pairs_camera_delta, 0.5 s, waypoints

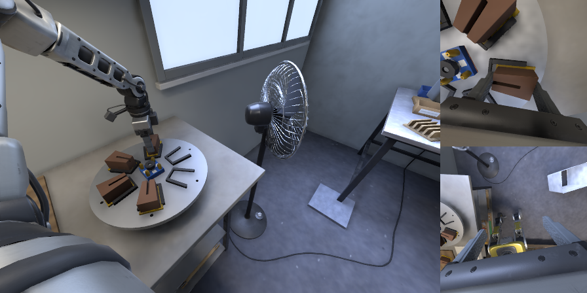R 289 -42 150, 0 76 65, 88 31 -36, 110. L -256 -17 604, 0 76 65, -28 -63 73, 73. Base. Head 28 41. Camera 1351, 0 -76 -65

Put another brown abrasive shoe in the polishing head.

R: position x=+1 y=-1 z=+1 rotation rx=-0.1 ry=+0.0 rz=+0.1 | L: position x=+0 y=+7 z=-5 rotation rx=-0.2 ry=-0.2 rz=-0.4 grip=-10 | base forward=+0 left=+0 turn_left=+0.0 | head pan=-0.1 tilt=+0.0
